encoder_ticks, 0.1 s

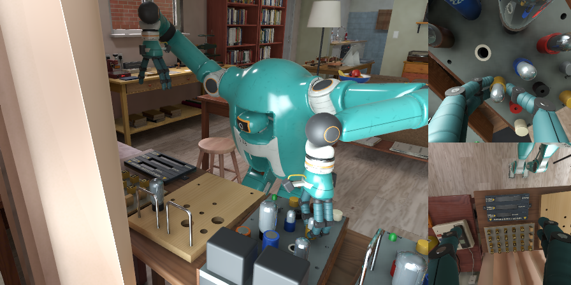R joints 20 128 37 110 133 -99 -46, 363 -299 320, 0 0 -100, 0 100 0, 126, tips 0 -75 146, 12 74 147, -12 74 147. L joints 90 98 -66 112 -84 81 -89, 462 384 83, 3 4 -100, -61 -79 -5, 17, tips 0 17 145, 12 -17 146, -12 -16 146. Torso joints 385. Base. Camera 1058 603 520, -70 -61 -36, -66 75 1
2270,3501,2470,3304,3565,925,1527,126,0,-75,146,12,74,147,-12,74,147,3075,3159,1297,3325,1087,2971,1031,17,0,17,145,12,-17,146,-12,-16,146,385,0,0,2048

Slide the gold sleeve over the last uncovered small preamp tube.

2270,3502,2470,3304,3565,925,1526,126,0,-75,146,12,74,147,-12,74,147,3072,3158,1296,3325,1084,2967,1031,17,0,19,145,12,-20,146,-12,-17,146,385,0,0,2048
